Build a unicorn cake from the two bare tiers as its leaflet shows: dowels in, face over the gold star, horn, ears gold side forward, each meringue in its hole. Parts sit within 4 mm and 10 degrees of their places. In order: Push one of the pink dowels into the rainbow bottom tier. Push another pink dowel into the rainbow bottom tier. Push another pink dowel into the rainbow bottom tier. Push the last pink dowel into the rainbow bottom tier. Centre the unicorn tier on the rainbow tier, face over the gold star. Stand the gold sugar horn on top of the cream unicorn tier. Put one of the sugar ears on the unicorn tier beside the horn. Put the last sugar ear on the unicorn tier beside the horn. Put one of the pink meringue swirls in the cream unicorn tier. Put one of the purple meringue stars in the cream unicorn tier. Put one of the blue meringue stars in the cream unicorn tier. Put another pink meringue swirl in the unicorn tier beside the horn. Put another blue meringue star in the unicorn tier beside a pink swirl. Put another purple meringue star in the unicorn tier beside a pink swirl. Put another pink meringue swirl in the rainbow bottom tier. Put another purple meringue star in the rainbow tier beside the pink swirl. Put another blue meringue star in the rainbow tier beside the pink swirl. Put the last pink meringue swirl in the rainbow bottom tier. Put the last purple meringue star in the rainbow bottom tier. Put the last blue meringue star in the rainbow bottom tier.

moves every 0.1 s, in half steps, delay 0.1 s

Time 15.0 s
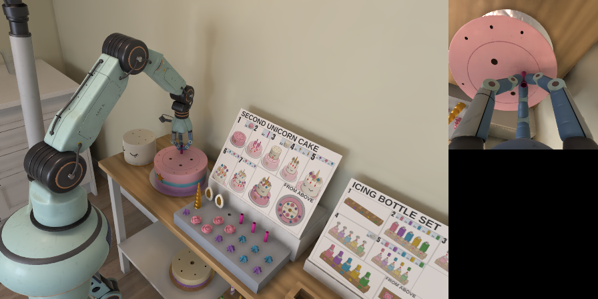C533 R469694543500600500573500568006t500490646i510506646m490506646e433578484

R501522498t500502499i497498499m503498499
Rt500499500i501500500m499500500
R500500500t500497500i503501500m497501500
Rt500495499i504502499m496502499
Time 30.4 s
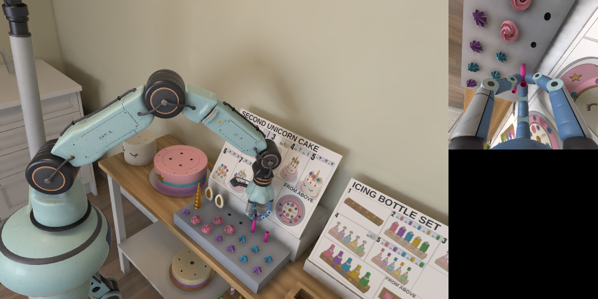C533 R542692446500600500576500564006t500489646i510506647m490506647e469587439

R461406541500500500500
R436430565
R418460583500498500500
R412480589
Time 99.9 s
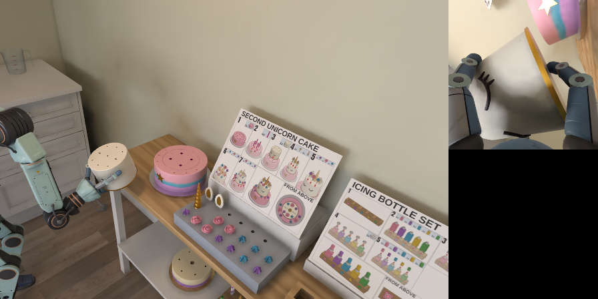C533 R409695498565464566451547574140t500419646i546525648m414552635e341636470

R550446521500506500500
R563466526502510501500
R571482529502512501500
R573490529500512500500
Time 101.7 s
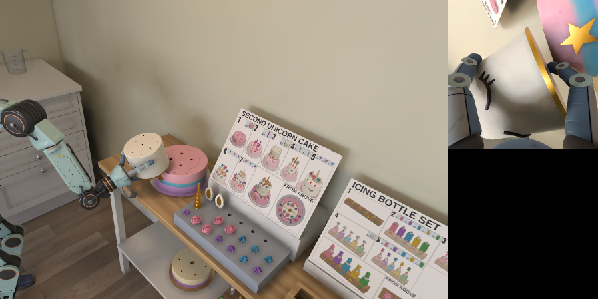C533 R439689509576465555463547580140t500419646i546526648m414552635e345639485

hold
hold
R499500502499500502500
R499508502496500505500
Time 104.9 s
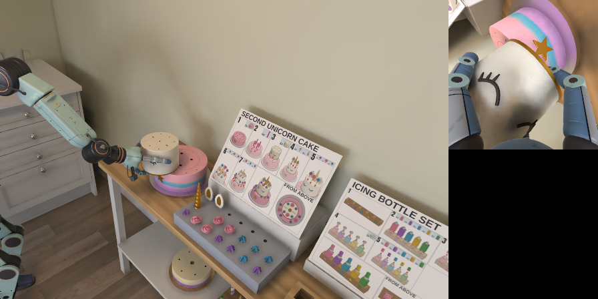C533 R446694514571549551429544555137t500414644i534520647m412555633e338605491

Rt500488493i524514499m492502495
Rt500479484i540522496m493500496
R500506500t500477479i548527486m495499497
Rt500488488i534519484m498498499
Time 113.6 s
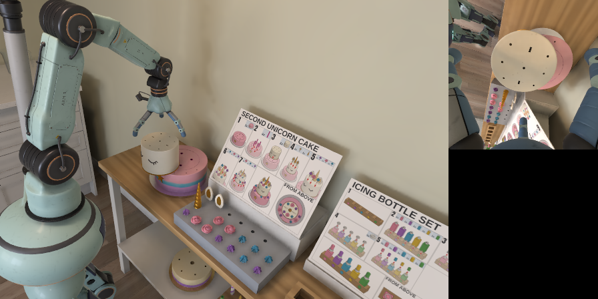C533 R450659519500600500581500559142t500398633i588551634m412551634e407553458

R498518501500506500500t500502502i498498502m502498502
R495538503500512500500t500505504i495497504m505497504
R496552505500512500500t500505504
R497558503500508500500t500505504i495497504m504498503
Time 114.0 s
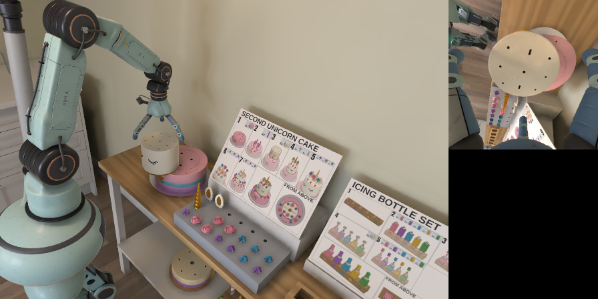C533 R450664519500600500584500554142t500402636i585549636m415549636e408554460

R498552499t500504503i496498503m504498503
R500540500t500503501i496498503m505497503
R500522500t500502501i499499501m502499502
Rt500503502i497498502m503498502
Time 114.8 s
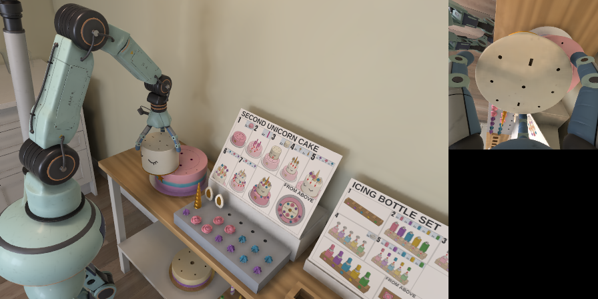C533 R450675519500600500585500552142t500409641i577544642m423544642e412557465

Rt500504503i499500502m502499502
Rt500504502i497498502m502499502
Rt500504502i495497503m503498502
Rt500503502i495497503m504498503
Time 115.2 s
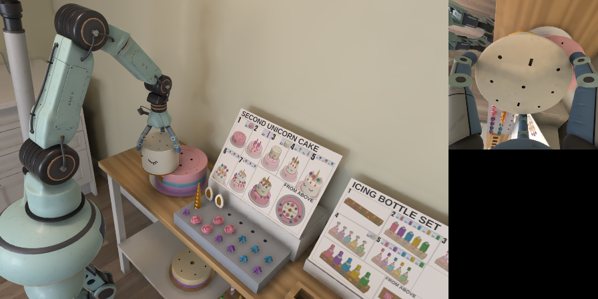C533 R450675519500600500585500552142t500414644i575543644m425543644e412557465

Rt500502502m505498502
Rt500502502i501500500m505498502
Rt500504501m501500500
Rt500503501i494496503m503498502
Rt500505502i487493505m508495504
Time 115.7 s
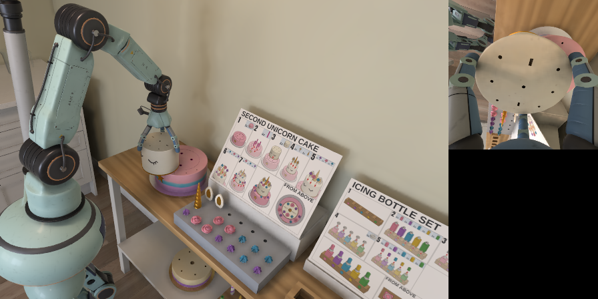C533 R450675519500600500585500552142t500417646i574543645m428542646e412557465

Rt500508502i483491506m514491505
Ri486492505m513492505
Rm513493504
Rm512494504
hold
R502500501
R514500508
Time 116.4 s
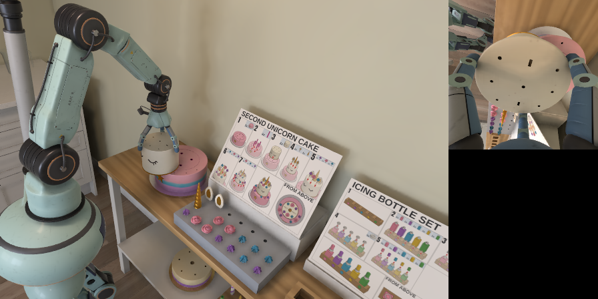C533 R450675520500600500585500552142t500418646i570541647m431540647e412557465

R530502517
R546502528500502500500i489496504m507497503
R557502535t500512505i492497503m506497502
R560500538
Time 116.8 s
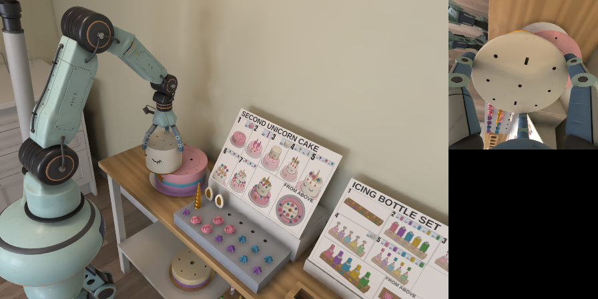C533 R456675523500600500586500552142t500413643i568539648m432539648e415559468

R560500538i496497502m505496502
R553502532i497496501m503496501
R541502524
R525502515t500517506i498496501m502495501
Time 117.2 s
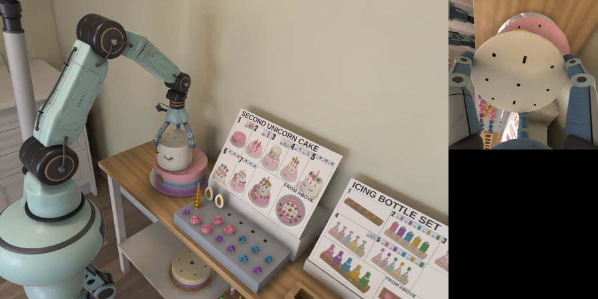C533 R466675529499600499586501552142t500411643i567538648m433538648e421564474

R512502508
R507502504502502499500t500517506i499496501m502495502
hold
R505502504501500498500
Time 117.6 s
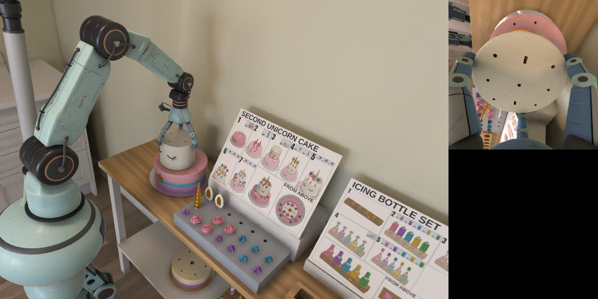C533 R468675530499600500586501551142t500413644i569537648m431536648e423565475

Ri497495501
hold
R503502503t500511504i498497501m503498501
R497502497t500503501i499500500m501499500
R490502493t500498500i501502501m499501500
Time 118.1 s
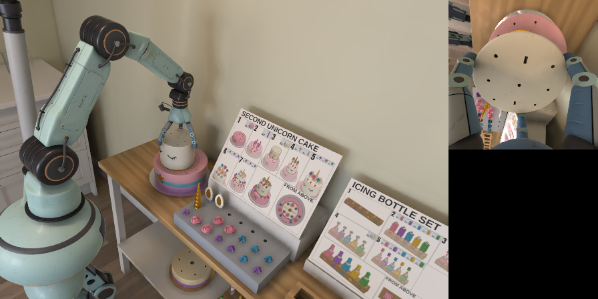C533 R468675530499600499586501551142t500415645i569536648m431536648e423565475

R491502493t500495498i502502499m497502499
Rt500493496i503501498m496502498
Rt500493495i506504495m493506494
Rt500497497i507506494m492508493
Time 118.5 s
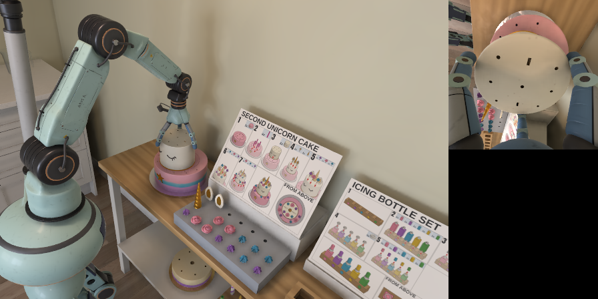C533 R466675529500600500586500551142t500411643i573540646m427539646e422564474

Rt500500499i505505496m495506496
Rt500501501i502503499m499502499
R501498502t500501501i500501500
R512498510t500501501
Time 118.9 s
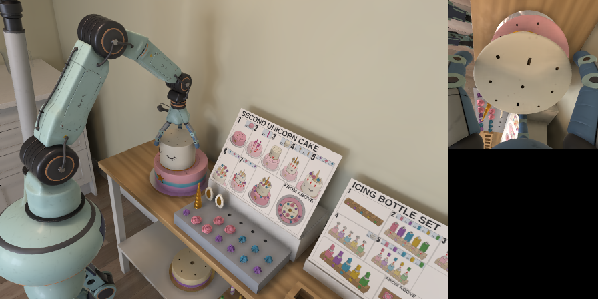C533 R466675529500600500586500551142t500408640i579546641m420545641e422564474

R523498515
R524500517
R522500519t500504502
R521500521t500508504
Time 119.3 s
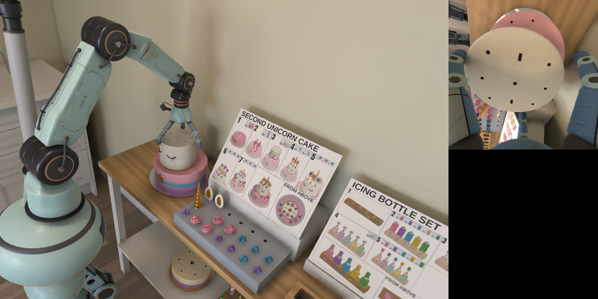C533 R470675532500600500586501551142t500403638i579546641m421545641e424566476

R520500518t500510505
R515502513t500512506
Rt500512507
Rt500514507
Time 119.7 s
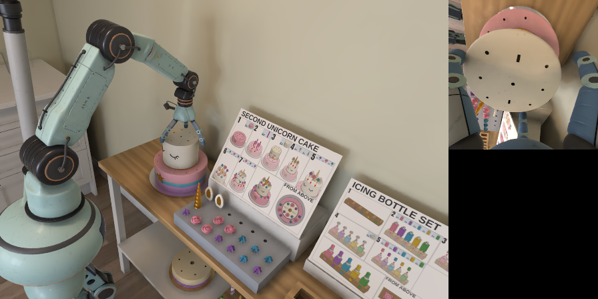C533 R472675535499600499586501551142t500403637i579546641m421545641e426568478

Rt500514507
Rt500511506i502501499m498501499
R501502498t500511505
R492502491m499501499
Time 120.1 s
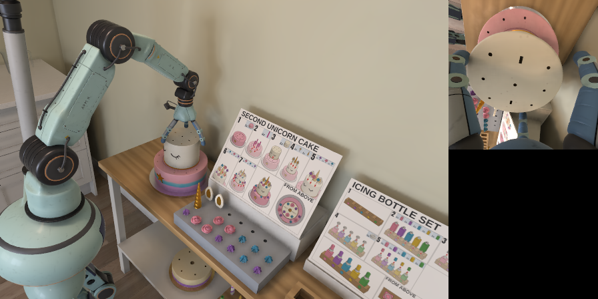C533 R472675535499600499586501551142t500407640i579546641m421545641e426568478

R487500486
R485500485t500505502
R491500489t500499500
Rt500493497
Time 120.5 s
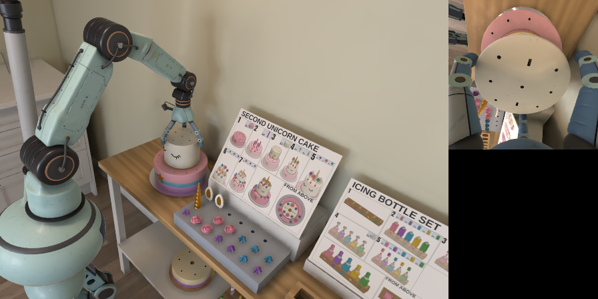C533 R470675532500600500586500551142t500416644i580547640m420546640e424566476

Rt500492496
Rt500494497
hold
R500500500500512500500
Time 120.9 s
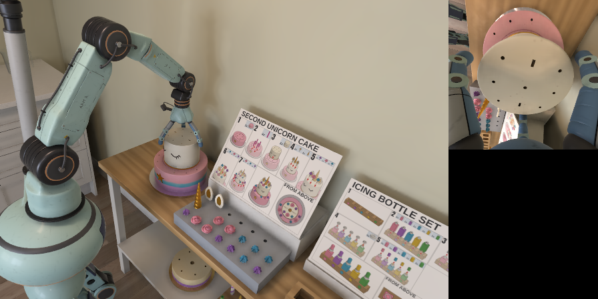C533 R470675532500600500586500551142t500408641i580547640m420546640e424566476

R500500500500528500500
R501500502500550500500
R501500502500570500500
R502500501500580500500
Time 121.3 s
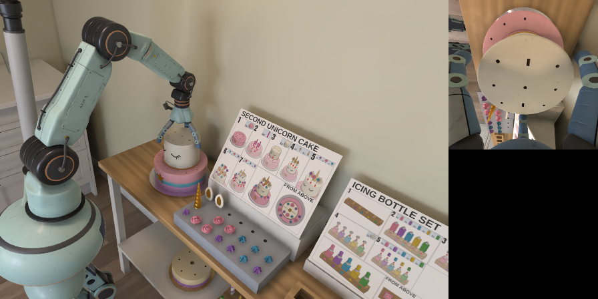C533 R470675532500600500595500532142t500407640i580546640m420546640e424566476

R502500501500584500500
R502500501500570500500
R502500501500548500500
R500500500500526500500
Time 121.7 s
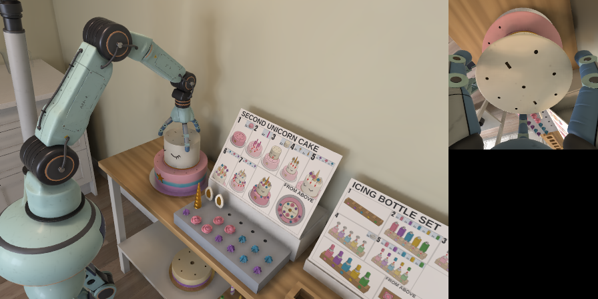C533 R470675532500600500597500474142t500407640i580546640m420546640e424566476

hold
R500498500501502498500
hold
hold
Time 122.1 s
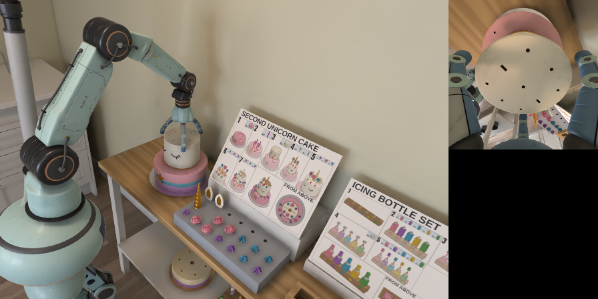C533 R470675532500600500593500463142t500407640i580546640m420546640e424566476

R488500492
R476500483
R474500482
R479500488
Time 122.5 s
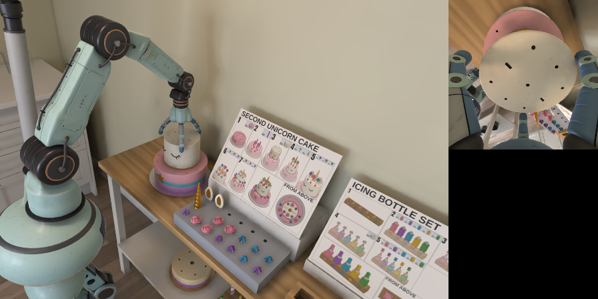C533 R468675530500600500593500463142t500407640i582547639m420546640e422564474

R486502492i494497504
Ri491495506
Ri489493507
Ri488492508
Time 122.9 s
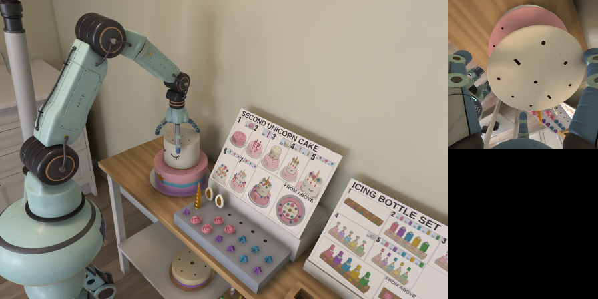C533 R465675529501600500593499463142t500407640i588551635m420546640e421563473

Ri497497502
R503502503t500498499i499499501m498501499
R512502508i493496504
R519500512i492496505m498501499
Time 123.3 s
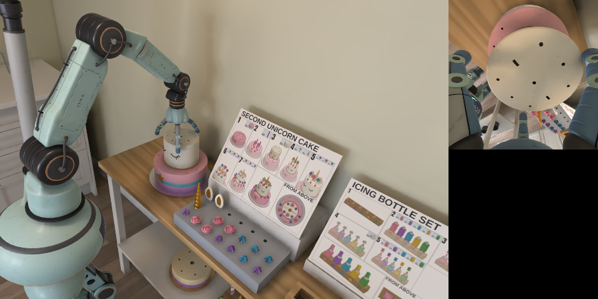C533 R466675529501600500593500463142t500406640i586550636m419547640e421563473

R521500514i496498502
R516500511t500500499i501500500
Ri502501499
hold
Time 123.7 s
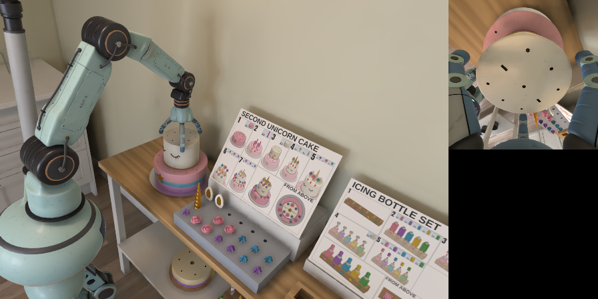C533 R470675532500600500593500463142t500405639i581547639m418547639e423565475

hold
hold
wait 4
R499476502t500507505i493496505m509495506
R501448498500498500500t500511507i489494507m512493507
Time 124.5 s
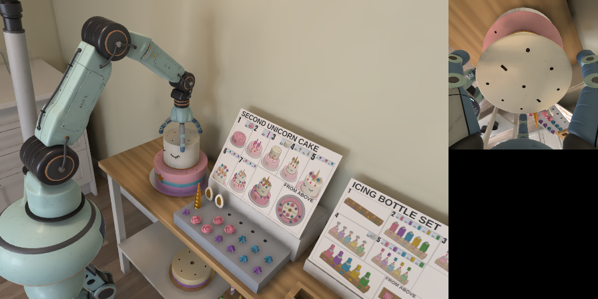C533 R470674532500600500593500463142t500406639i582547639m418547639e423565475

R507418483498490499500t500511507i490494507m512493506
R515410461498478499500t500509504i491495504m510495503
R529448427496456499500t500507502i491495502m511494502
R542500398492438498500t500506501i488493501m512493501
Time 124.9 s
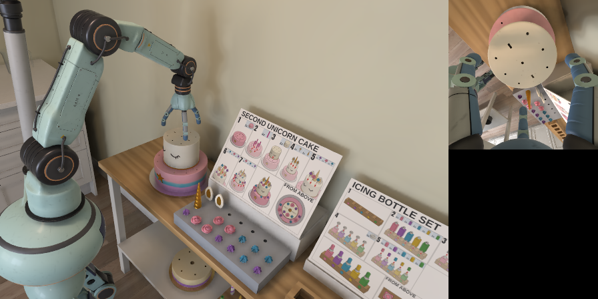C533 R472658526501600500597499475142t500419647i569540646m433539646e419561469

R546532384492432498500t500505500i490494500m510494500
R546542384493432496500t500508500i491495500m509495500
R544546384493432496500t500509500i491495500m510495500
R541546385493432494500t500509500i491495500m510494500
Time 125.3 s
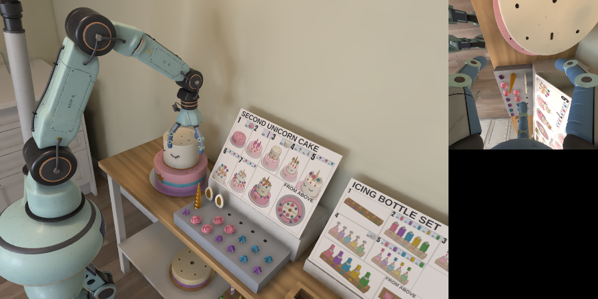C533 R482664501505600496597496525117t500429647i556533647m446531647e419558460

R543546387495434495500t500508500i491495500m510494500
R540544395495438495500t500509500i491495500m510494500
R528544423495454495500t500509500i490494500m510494500
R517538457497474495500t500509500i490494500m510494500
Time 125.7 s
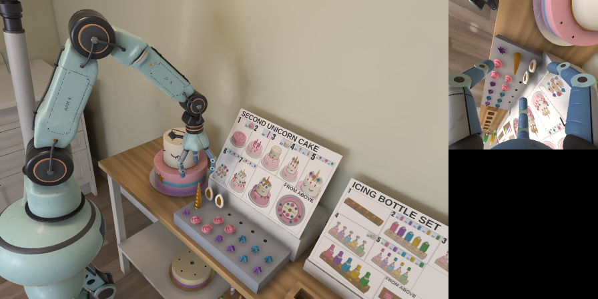C533 R490674478510599497574494567091t500440647i545526647m458524647e422557453

R507524481499490498500t500509500i490494500m510494500
Rt500509500i490494500m511494500
Rt500509500i489494500m510494500
Rt500511500i490494500m505497500
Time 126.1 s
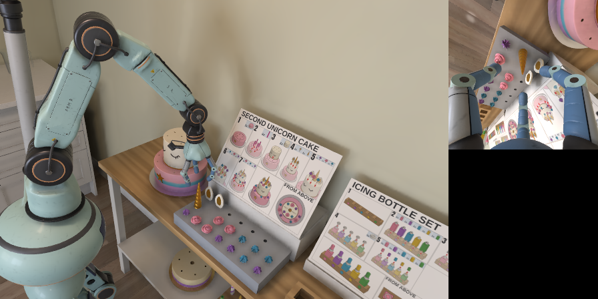C533 R492678474512599497569494572064t500452647i533519647m471517647e425558452

Rt500512499i495497499m504498499
Rt500513499i496498499
Rt500502499i497498499m503498499
Rt500503499i493496498m507496498
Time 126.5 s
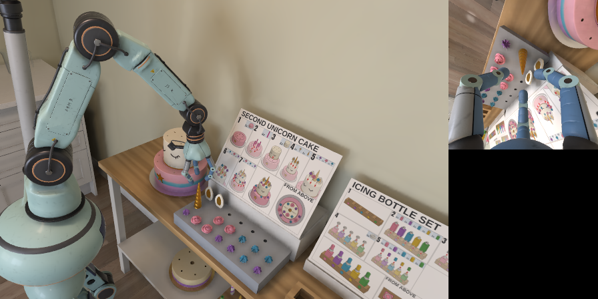C533 R492678474512599497569494572044t500466646i525515646m475514646e425558452

Rt500504500i499500500m500500501
Rt500504501i501501501m498501501
Rt500503501
Rt500501500i499499500m501499500
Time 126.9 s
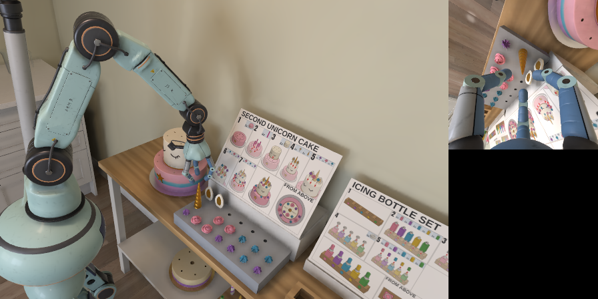C533 R492678474512599497569494572040t500469647i523514646m477513647e425558452

R498512499t500502500i501500500m499500500
R498530499i499499500m501499500
R499552498t500505500i497498500m504498500
R501570498t500505500i496498500m504498500
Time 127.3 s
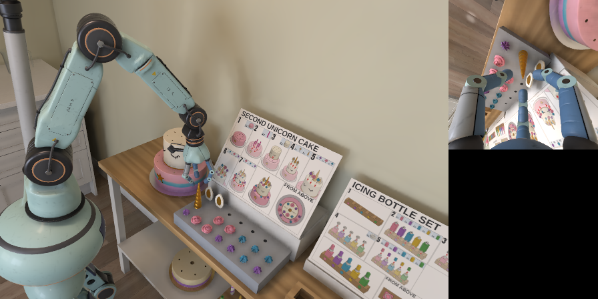C533 R492682474512599497569494572038t500472647i523513646m477513647e426559453

R500576500t500501500i499500500m501500500
R498574499t500504498i495497498m505497498
R498560499t500501500i499500500m501500500
R500542500t500504499i496497499m504497499
